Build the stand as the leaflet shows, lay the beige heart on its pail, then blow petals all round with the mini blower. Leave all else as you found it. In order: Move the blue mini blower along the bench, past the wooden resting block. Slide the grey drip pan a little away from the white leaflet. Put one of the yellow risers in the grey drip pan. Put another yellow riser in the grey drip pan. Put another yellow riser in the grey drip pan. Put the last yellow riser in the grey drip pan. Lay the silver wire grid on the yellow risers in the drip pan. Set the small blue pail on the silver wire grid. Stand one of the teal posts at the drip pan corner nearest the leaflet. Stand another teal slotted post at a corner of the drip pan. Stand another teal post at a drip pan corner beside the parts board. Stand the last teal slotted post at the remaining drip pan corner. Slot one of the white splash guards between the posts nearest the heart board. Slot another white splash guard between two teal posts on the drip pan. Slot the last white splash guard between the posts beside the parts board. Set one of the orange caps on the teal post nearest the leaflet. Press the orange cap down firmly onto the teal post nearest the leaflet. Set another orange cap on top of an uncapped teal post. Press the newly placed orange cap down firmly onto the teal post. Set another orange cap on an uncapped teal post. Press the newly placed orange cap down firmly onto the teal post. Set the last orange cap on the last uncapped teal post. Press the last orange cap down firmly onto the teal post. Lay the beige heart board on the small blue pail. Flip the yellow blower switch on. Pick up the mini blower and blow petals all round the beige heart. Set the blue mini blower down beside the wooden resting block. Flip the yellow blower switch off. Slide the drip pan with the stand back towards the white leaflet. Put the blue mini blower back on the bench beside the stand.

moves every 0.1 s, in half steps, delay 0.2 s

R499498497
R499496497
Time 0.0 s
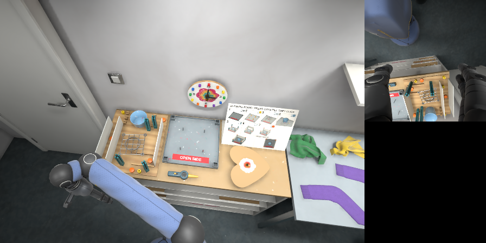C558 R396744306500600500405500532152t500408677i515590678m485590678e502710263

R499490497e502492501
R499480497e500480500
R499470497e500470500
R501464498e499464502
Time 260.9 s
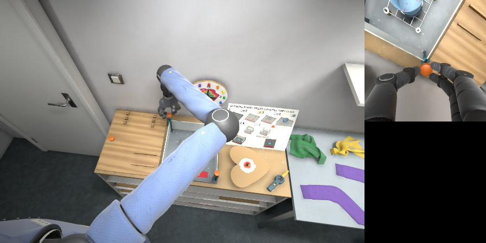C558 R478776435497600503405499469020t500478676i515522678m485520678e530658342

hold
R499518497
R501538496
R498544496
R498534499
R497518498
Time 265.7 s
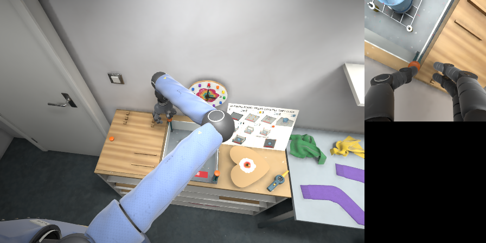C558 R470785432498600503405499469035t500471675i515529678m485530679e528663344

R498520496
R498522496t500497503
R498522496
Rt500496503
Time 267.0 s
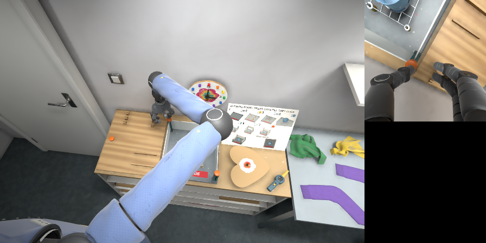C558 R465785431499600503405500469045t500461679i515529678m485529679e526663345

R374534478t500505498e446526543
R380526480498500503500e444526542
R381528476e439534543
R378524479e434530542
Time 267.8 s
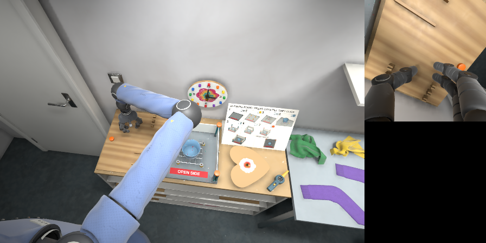C558 R413799422497600500405497469036t500470677i515529678m485529679e501675364

R381528478499498502500e416528534
R390524482499500502500
R411526484
R449526489
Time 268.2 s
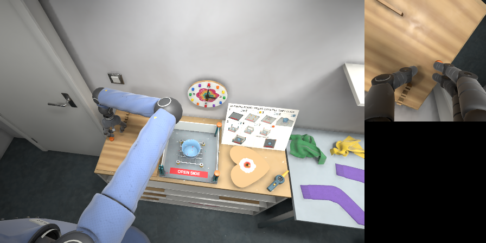C558 R387806418496600499405496468036t500470677i515529678m485529679e482681372

R479518495
R492508497
hold
hold
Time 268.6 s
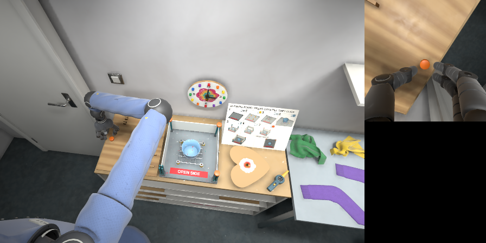C558 R377811416496600498405495468036t500470677i515529678m485529679e472687375

hold
hold
hold
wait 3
R499498497
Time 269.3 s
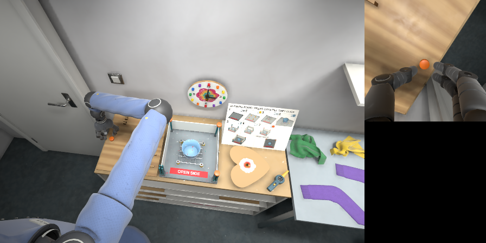C558 R377811416495600499405495468036t500470677i515529678m485529679e472687375

hold
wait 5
R498518499499500497500
R500540500502500494500t500505499i500496500m500495499
R498548499t500506499m500494499
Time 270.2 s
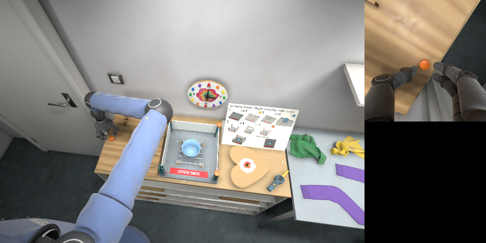C558 R377811416495600499405495468036t500470677i515529678m485529679e472687375

R498538499t500505500i500496500m500494500
R499522497t500504500i500496500m500495500
R499506497t500504500i500496500m500496500
Rt500499500i500496500m500499500
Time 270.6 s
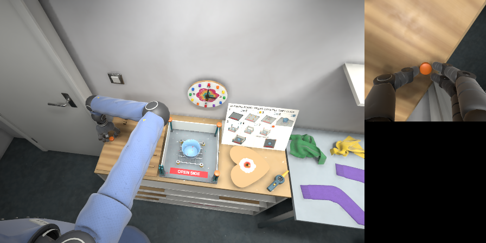C558 R377819416498600499405498468028t500474676i515525678m485524678e468692375

Rt500501500i500499500m500499500
Rt500504499i500498499m500496499
Rt500509497i500496498m500494498
Rt500510497i500494498m500492498
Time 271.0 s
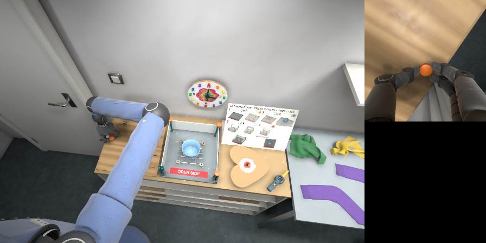C558 R378821416498600499405498468024t500476677i515522678m485522678e468693374

Ri500494498
Rt500509497i500493498
hold
R498494499m500493497
R502476497
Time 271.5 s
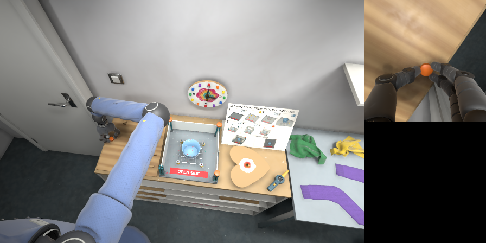C558 R378821416498600499405498468021t500478676i515522677m485520678e469693374

R511458491e520472499
R541450470e547466491
R570450449e582468477
R588452437e600472465
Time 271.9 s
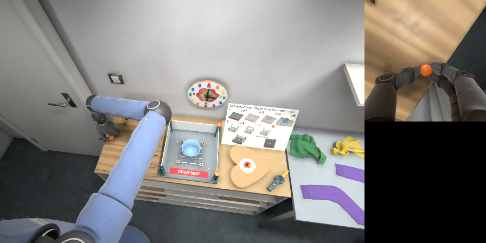C558 R379817416498600500405498468021t500478676i515522677m485520678e471690374

R595454430e606472456
R597456431e605472451
R597456431e604470445
R595456430
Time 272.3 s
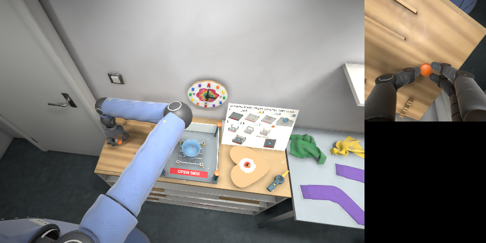C558 R400805401498600500405498468021t500478676i515522677m485520678e492682367

R597454431
R600454430
R598456429e594468421
R598456429e591468415
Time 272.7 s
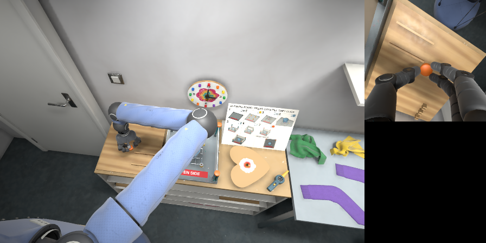C558 R421796386498600500405498468021t500478676i515522677m485520678e515675354

R598454429e589468406
R597454431
R597456431
R593458433
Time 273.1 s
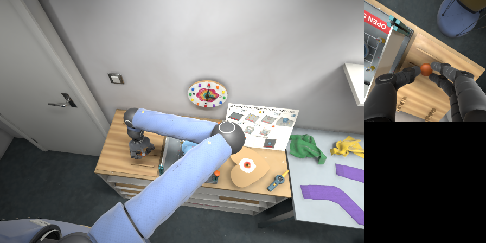C558 R443786371498600500405498468021t500478676i515522677m485520678e536668335

R587460438e568476391
R565468452
R538480470
R516490487
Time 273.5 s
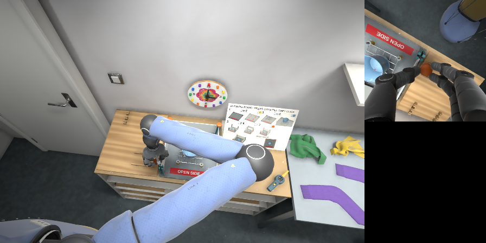C558 R464778358497600500405498468021t500478676i515522677m485520678e554663311

hold
R498498499
hold
hold
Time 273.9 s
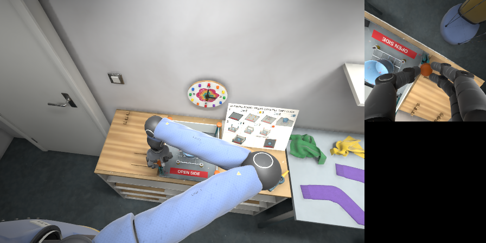C558 R467776355498600499405498468021t500478676i515522677m485520678e557662304

hold
hold
hold
hold
hold
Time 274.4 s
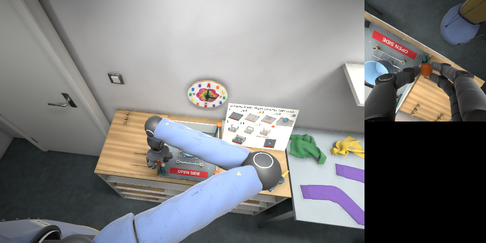C558 R467776355498600499405498468021t500478676i515522677m485520678e557662304

Re496472502
R496496499
hold
hold
hold
